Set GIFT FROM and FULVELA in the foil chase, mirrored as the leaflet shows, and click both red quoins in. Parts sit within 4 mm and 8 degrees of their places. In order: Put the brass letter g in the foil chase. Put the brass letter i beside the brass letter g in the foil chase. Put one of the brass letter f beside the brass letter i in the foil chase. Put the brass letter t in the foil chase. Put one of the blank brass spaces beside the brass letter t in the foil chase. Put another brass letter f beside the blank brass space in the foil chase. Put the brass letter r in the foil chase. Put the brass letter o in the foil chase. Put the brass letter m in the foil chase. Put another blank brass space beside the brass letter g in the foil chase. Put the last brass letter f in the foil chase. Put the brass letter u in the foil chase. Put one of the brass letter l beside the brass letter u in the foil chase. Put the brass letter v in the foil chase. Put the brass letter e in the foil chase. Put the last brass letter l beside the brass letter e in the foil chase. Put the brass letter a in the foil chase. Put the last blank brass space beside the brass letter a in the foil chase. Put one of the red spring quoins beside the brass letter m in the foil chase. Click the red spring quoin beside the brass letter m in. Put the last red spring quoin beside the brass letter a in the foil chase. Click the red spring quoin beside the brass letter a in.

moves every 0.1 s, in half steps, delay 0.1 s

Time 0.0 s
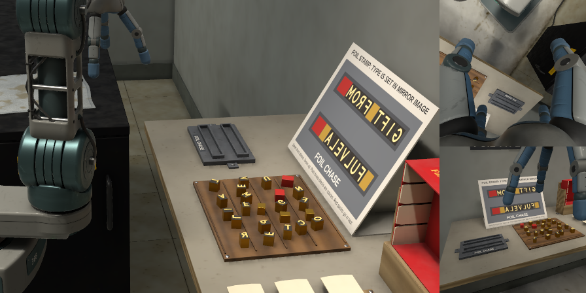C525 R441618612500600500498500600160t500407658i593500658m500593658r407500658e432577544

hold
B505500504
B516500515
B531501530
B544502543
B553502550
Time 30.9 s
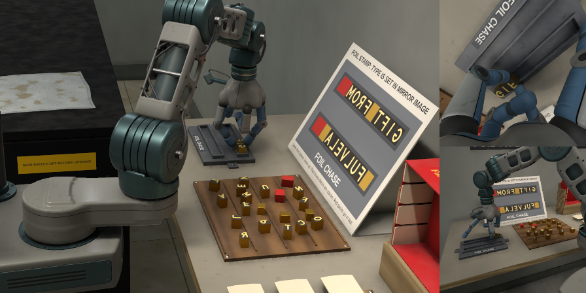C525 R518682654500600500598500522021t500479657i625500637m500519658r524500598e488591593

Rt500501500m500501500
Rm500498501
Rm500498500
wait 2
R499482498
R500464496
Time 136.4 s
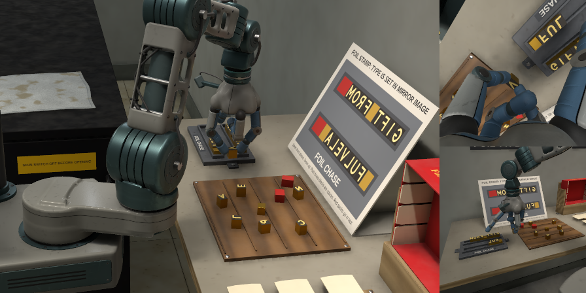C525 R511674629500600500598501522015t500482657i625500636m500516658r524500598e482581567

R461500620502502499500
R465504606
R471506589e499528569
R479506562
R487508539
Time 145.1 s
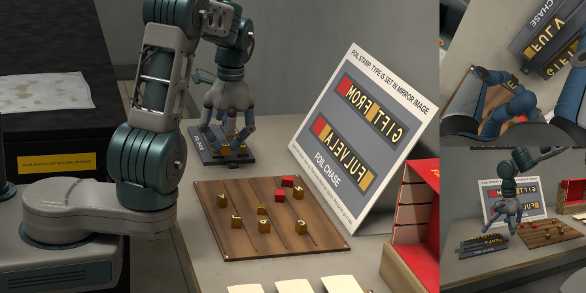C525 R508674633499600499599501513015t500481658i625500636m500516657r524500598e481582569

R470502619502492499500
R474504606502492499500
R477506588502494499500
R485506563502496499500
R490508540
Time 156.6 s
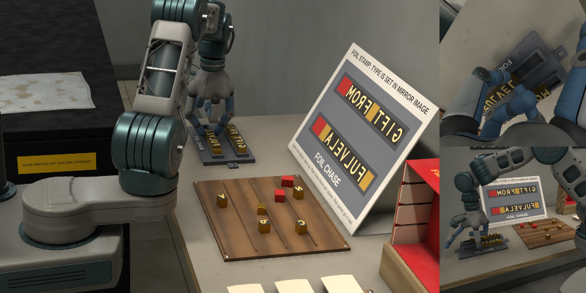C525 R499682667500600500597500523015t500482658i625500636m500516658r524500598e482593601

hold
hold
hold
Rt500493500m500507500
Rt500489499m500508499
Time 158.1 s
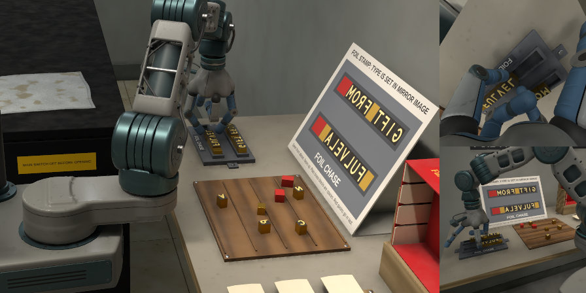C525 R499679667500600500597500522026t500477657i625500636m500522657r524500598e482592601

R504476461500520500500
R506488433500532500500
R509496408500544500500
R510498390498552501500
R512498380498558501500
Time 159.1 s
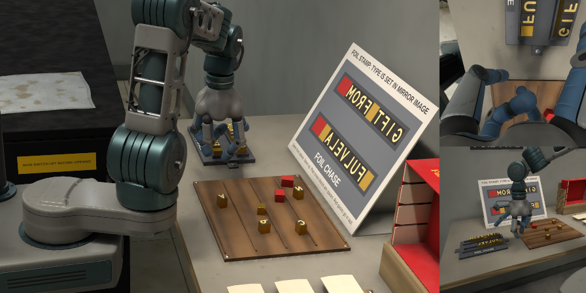C525 R504675618500600501582500443026t500477657i625500636m500522657r524500598e477579561

R512500377498560501500
R511506391498554501500
R507512409498544501500
R506514435498532501500
R503512460498520501500
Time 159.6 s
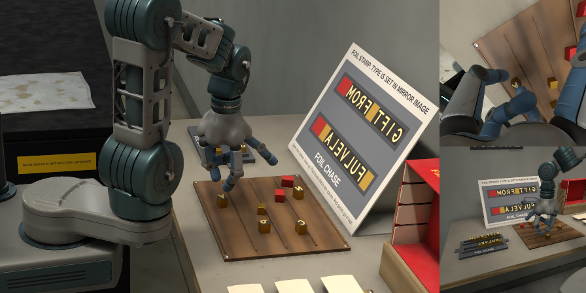C525 R506677589500600501546501411026t500477657i625500636m500522657r524500598e470577539

R501506481
R502502495500502500500
hold
hold
R501512502500502500500
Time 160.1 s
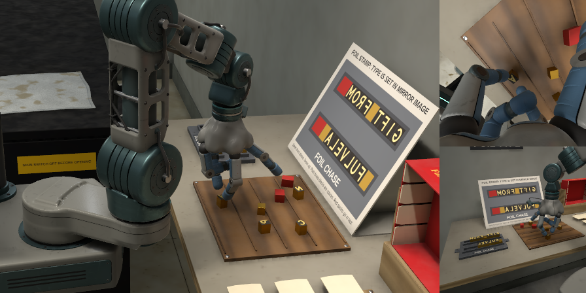C525 R506678585500600501540501409026t500477657i625500636m500522657r524500598e468577536

R501524502
R500526500
R500518500
hold
hold
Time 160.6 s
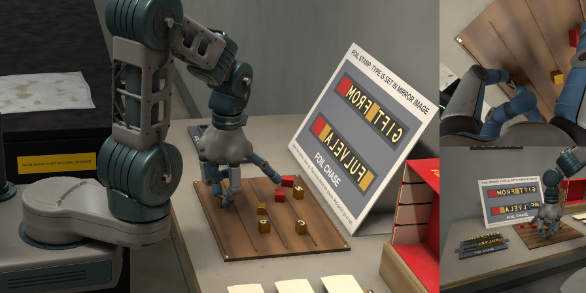C525 R506683586500600500540501408026t500477657i625500636m500522657r524500598e470577538

hold
Rt500505500m500493500
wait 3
Rt500502499m500495499
Rt500503499m500494498
Rt500504498m500493497
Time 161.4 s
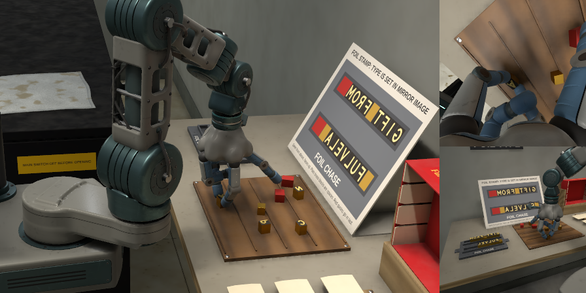C525 R506683586500600501540501408016t500481658i625500636m500517658r524500598e470577538

Rt500505498m500492497
Rt500506498m500492496
Rt500506498m500492495
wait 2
R500476500
R499456503
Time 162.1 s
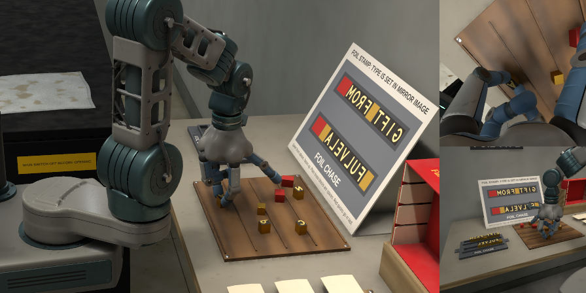C525 R506683586500600501540501408015t500482658i625500636m500517657r524500598e470577538

R497456520500492500500
R495468541498482501500
R495484574498468501500
R491494596500456500500
R489500618500446500500
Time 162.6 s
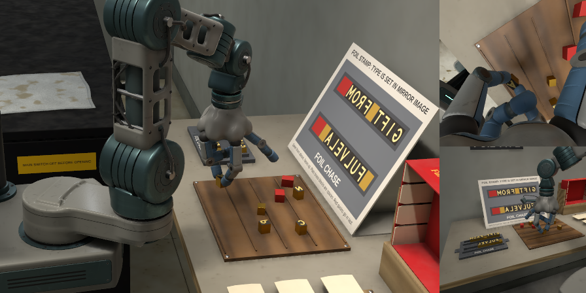C525 R506674594499600500551500414015t500482658i625500636m500517657r524500598e470577540

R486500629500440500500e536512594
R486500633502438499500
R487500630502440499500
R486500633502440499500
R486500633502440499500
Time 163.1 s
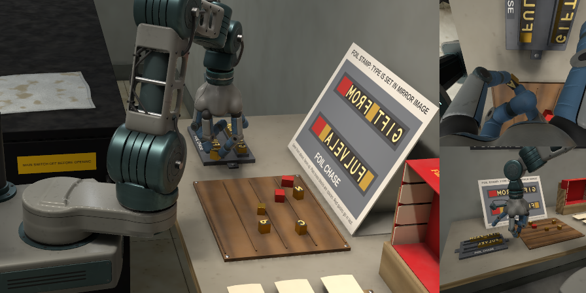C525 R502674627499600499588500452015t500482658i625500636m500517657r524500598e478580566

R487500630502440499500
R489500629502440499500
R489504618502446499500
R491506596502456499500
R494506567502468499500
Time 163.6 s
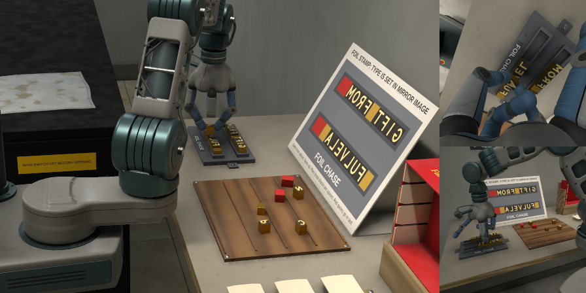C525 R499674661500600499600500505015t500482658i625500636m500517657r524500598e481589595

R496508543502480499500
R499516519502490499500
R500522504
R502516499
hold
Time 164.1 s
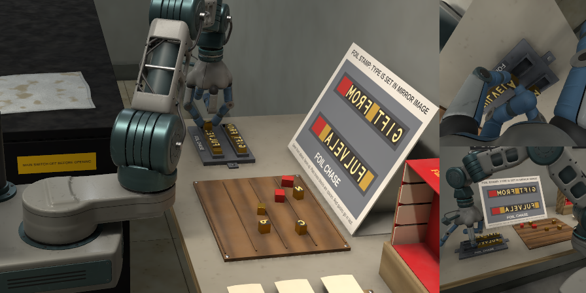C525 R498678672500600499597500522015t500482658i625500636m500517657r524500598e480593605

hold
hold
R499502498
R499504498
R499506498
R499508498
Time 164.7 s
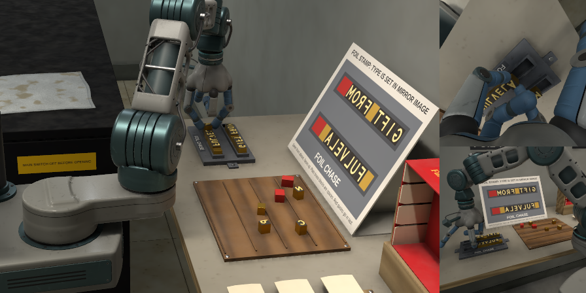C525 R498679672500600500598500522015t500482658i625500636m500517657r524500598e481594605

R499510498
R501510497
R501508497
R503504496e504506495
hold
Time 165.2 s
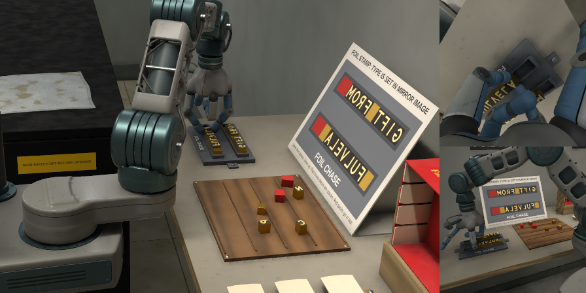C525 R498682671500600500598500522015t500482658i625500636m500517657r524500598e481594605

R503500496
hold
hold
Rt500493500m500507500
Rt500489499m500508499
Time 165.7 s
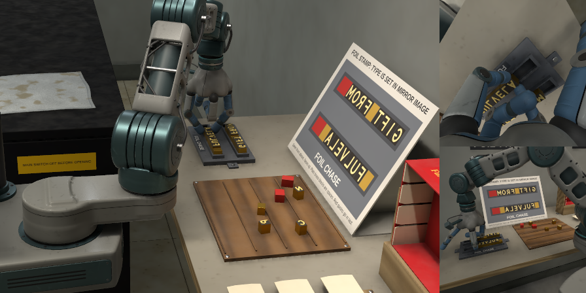C525 R498682671500600500598500522015t500482658i625500636m500517657r524500598e481595604

Rt500487499m500508499
Rt500497500m500504500
Rt500504500m500500501
Rt500507500m500498501
Rt500505500
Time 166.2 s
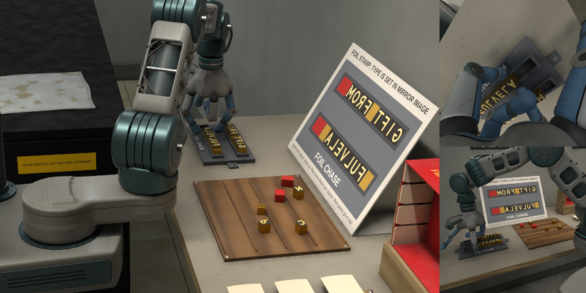C525 R499682671500600500598500522032t500473657i625500636m500524657r524500598e481595604

hold
hold
hold
R499482498
R500464496
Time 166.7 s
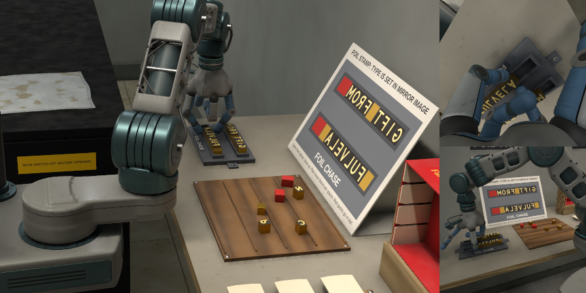C525 R498682671500600500598500522025t500478657i625500636m500522657r524500598e481595604

R505464484500494500500
R512476464500484500500
R521488434500474500500
R527494412500464500500
R534498395500458500500
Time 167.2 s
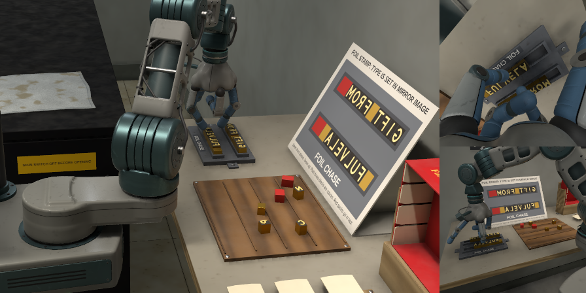C525 R502675661500600500594499535025t500478657i625500636m500522657r524500598e481590596

R537500384498454501500
R537500380498452501500
R537500380498452501500
R538500381498452501500
R538500381498452501500
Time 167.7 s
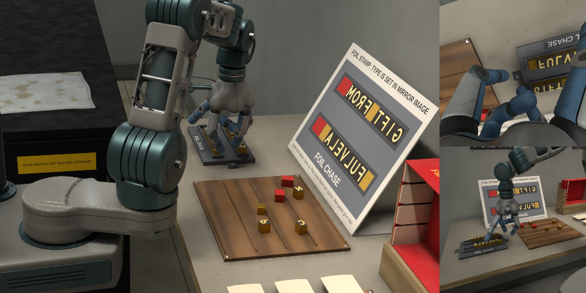C525 R511675630500600500570500571025t500478657i625500636m500522657r524500598e482583572

R538500381498452501500
R537500380498452501500
R538498381499450498500
R539500383499452498500
R534506395498458501500
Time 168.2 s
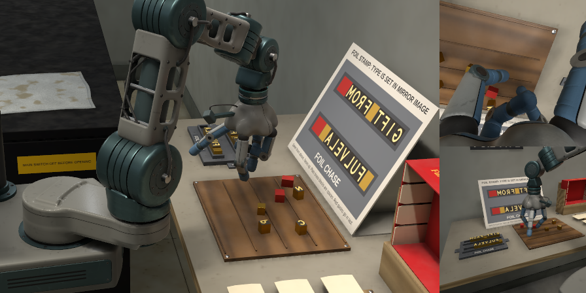C525 R521675598500600501532499595025t500478657i625500636m500522657r524500598e479579550

R527512412498464501500
R519514439497474499500
R513512461499484498500
R506508481
R502504495500498500500
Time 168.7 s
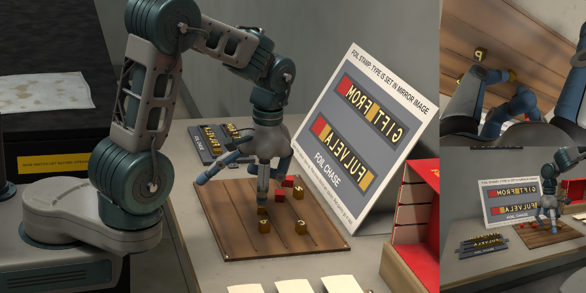C525 R527678580500600500508500600025t500478657i625500636m500522657r524500598e477579540

R500500500
hold
R500502500
R500516500500504500500
R500530500498506501500
R500528500
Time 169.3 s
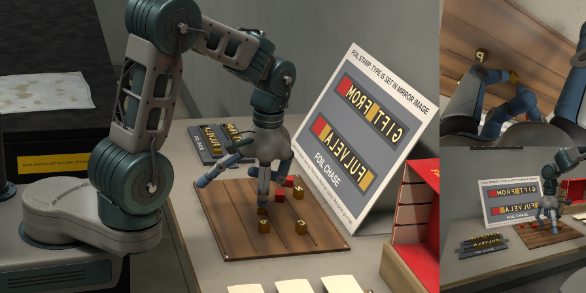C525 R527679580500600500508500600025t500478657i625500636m500522657r524500598e478579540

R501518502500502500500
R500508500
hold
hold
hold
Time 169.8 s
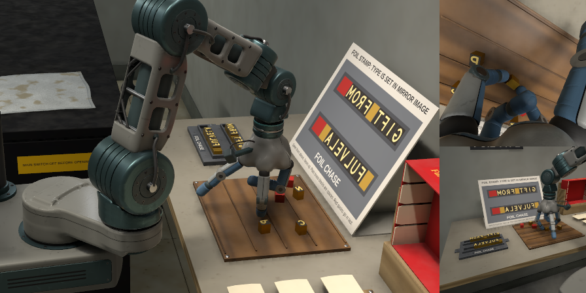C525 R527684580500600500510500599025t500478657i625500636m500522657r524500598e480580542

hold
Rt500504500m500493500
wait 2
Rt500502500
Rt500503500m500496499
Rt500504500m500495499
Rt500505499m500493498
Rt500505498m500492497
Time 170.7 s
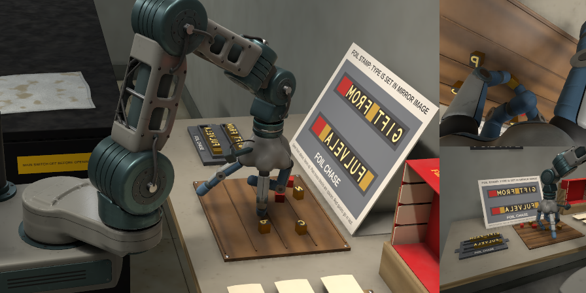C525 R527684580500600500510500599016t500482659i625500636m500517658r524500598e480580541

Rt500505497
Rt500505496m500491495
hold
hold
R500476500
R497454504
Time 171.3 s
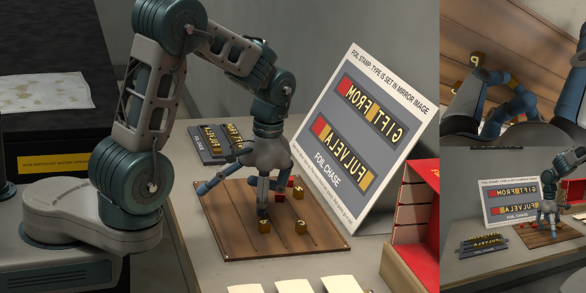C525 R527684580500600500510500599015t500482657i625500636m500516658r524500598e480580541

R494454519500508500500
R488468541500516500500
R480486568500526500500e506504524
R471494593500534500500e513508541
R466500608500542500500
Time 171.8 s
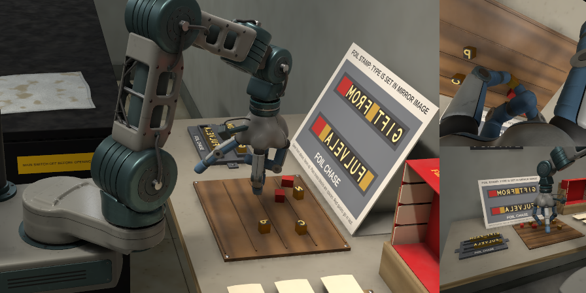C525 R524675588500600500521500598015t500482657i625500636m500516658r524500598e478579542

R463500623500546500500
R462500626500548500500
R462500626500548500500
R462500626503548501500
R460500627503548501500
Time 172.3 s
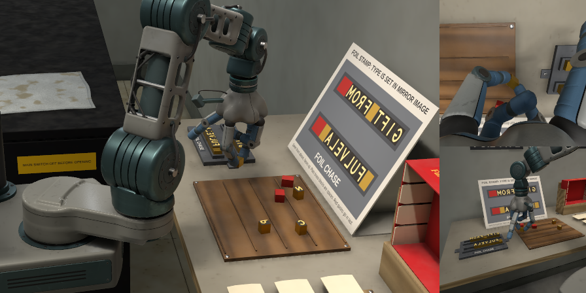C525 R515675620500600499559501581015t500482657i625500636m500516658r524500598e482582562

R461500624502548499500
R462500626502548499500
R462500626502548499500
R463500623502546499500
R465504611502542499500e492536589
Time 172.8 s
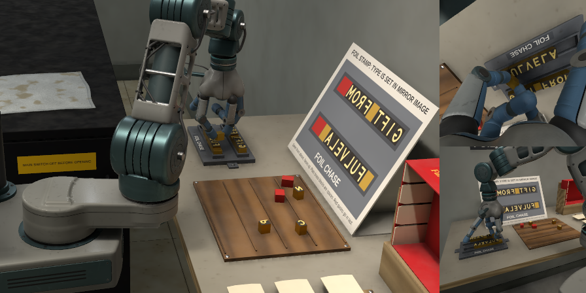C525 R504675653500600499588500548015t500482657i625500636m500516658r524500598e482587589

R470506592502536499500
R480506563502526499500
R488508541503516501500
R496516518
R500522504
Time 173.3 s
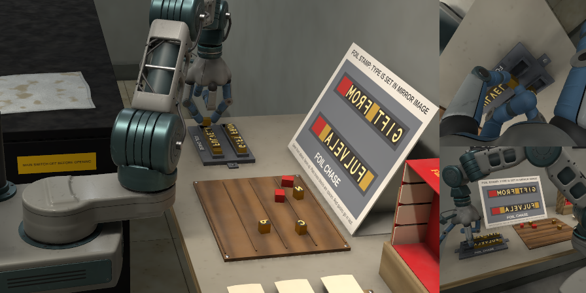C525 R497676675500600499598500521015t500482657i625500636m500516658r524500598e480595607

R500516500500500500500
hold
hold
hold
R502502499
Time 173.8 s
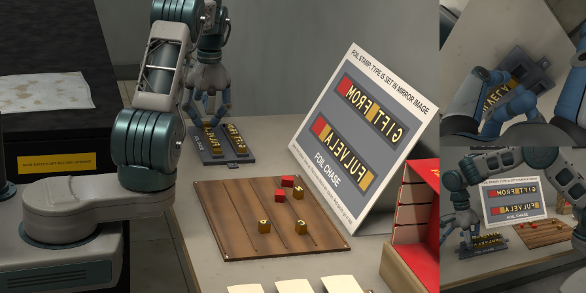C525 R497680676500600500598500520015t500482657i625500636m500516658r524500598e481596608

R502504499
R502506499
R500508500
R499510498
R501508497
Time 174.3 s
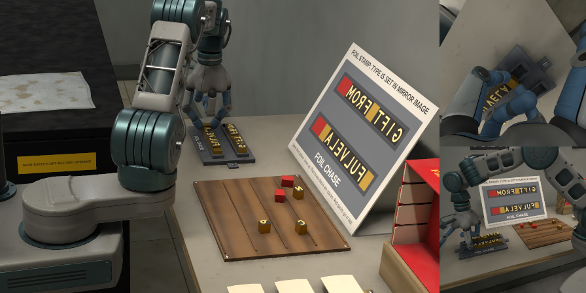C525 R497681676500600500598500520015t500482657i625500636m500516658r524500598e481596608

R502504495
R502502495
hold
hold
Rt500497500m500505500
